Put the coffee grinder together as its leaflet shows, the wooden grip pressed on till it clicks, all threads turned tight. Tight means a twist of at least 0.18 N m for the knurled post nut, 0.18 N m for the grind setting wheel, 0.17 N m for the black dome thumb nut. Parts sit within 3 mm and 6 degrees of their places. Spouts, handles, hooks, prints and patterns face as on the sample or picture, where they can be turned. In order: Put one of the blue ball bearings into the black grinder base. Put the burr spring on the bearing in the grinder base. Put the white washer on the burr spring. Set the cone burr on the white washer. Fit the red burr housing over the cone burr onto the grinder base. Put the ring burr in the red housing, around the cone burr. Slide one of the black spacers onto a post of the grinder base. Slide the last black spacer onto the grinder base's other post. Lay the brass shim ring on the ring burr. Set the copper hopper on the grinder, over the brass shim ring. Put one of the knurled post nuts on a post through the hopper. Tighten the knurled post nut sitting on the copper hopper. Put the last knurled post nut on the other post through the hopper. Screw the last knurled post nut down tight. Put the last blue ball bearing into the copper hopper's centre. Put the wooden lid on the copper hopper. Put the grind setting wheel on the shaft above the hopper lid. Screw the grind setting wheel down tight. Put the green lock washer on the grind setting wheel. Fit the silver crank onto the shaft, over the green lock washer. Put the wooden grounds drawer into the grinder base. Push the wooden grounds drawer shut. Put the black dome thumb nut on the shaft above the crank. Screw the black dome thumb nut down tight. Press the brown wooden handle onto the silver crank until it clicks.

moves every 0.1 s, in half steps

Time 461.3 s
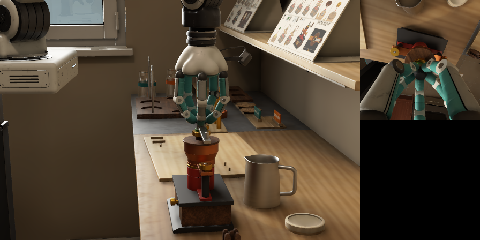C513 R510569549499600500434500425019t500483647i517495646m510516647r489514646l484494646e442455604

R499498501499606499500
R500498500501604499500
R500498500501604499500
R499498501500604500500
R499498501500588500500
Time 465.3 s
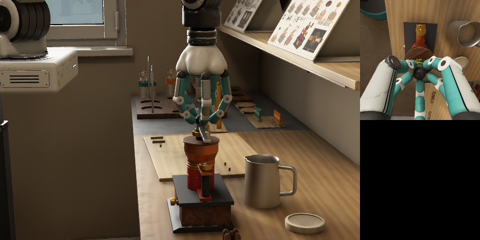C513 R511569549500600500576500435030t500477646i522493647m513519647r487518646l478493647e442455604

R499498501500396500500
R497498500499396499500
R497498500499396499500
R497496503499398501500
R497498503499398501500
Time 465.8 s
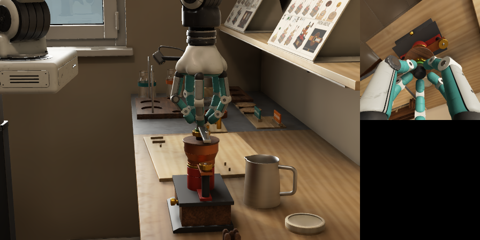C513 R511569549500600500596500527030t500477646i522493647m513519647r487518646l478493647e442455604

R499498501500396500500
R497498500500396500500
R497498500500396500500
R499498501500396500500
R499498501500396500500
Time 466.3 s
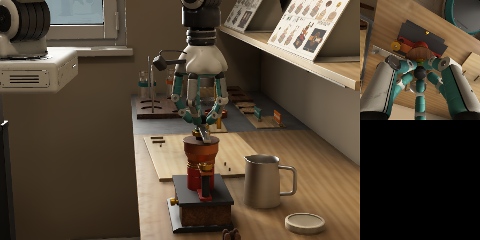C513 R511569549500600500530500595030t500477646i522493647m513519647r487518646l478493647e442455604

R499498501499396499500
R499498501499396499500
R497496503500408500500
R497498503500428500500
R497498500500450500500t500503500i496501500m498497500r502498500l503501500
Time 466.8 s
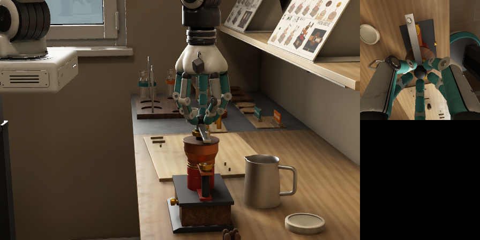C513 R511569549500600500445500584030t500477646i522493647m513519647r487518646l478493647e442455604

R497498500500474500500t500505500i494502500m497495500r503496500l505501500
R499500501500490500500m497495500
R499500501t500505500i494502499m496495499r503496500l505502500
R499500501t500499500i499500499m499499499r501498500l505502500
R499500501500504500500t500502499i495501498m497496498r502497499l503501499
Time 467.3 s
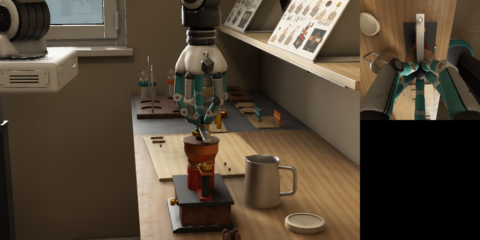C513 R510569549500600500435500576022t500481647i518494648m511516648r489515647l483494648e442455604

R499502501500518500500t500506497i490503495m494491495r505493495l507502495
R499500501499538499500t500510495i485505492m491487492r508489493l512504492
R499500501499562499500t500510495i484506491m490487491r508489492l513504492
R499500501500586500500l513503493
R499498501500600500500
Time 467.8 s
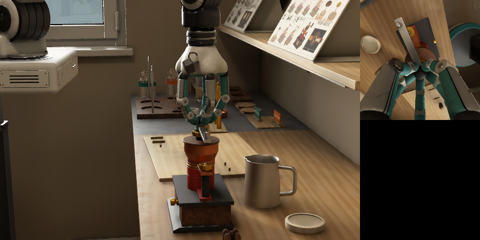C513 R511569549500600500476500597019t500482646i517494647m511514647r490514646l484495646e442455604

R499498501500604500500m490488492
R499498501501606499500
R499498501501606499500
R497498503500604500500
R497498503500604500500
